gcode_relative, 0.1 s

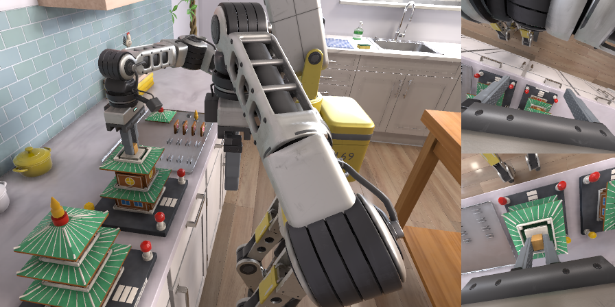R 453 38 1108, 0 0 -100, 13 99 0, 21. L 200 260 1233, 0 0 -100, 0 100 0, 110. Base. Camera 206 669 1516, -1 -84 -55, -100 -2 4

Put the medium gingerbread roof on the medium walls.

T1 G91 G1 X0.6 Y-0.1 Z-0.9 A0.0 B0.0 C0.0 S18.5
